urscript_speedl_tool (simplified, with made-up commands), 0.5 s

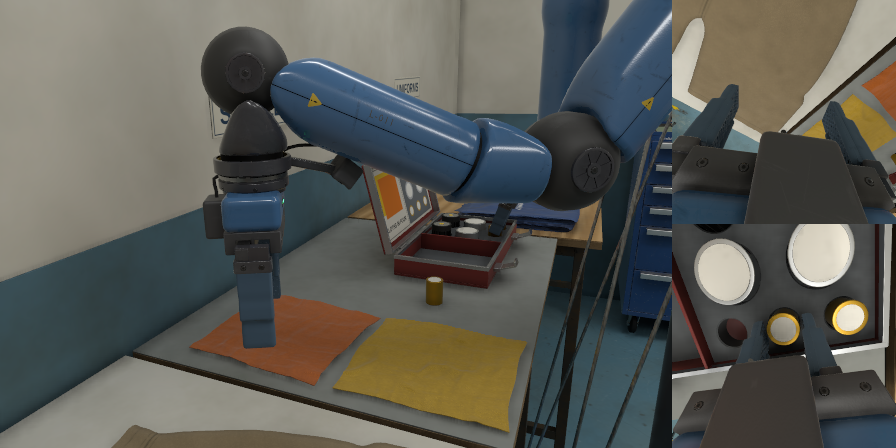R 406 401 1300, -28 95 14, 46 0 89, 39. L -78 224 474, 0 100 0, -6 0 100, 94. Base. Camera 457, -1 28 96, 100 3 0

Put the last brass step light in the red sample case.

right: speedl(in_tool([0.020, 0.000, -0.059, 0.00, 0.00, 0.00]), a=5)
right: rq_move(149)
left: speedl(in_tool([0.000, 0.000, 0.000, 0.00, 0.00, 0.00]), a=5)
left: rq_move(0)
set_base([0.000, 0.000, 0.000])
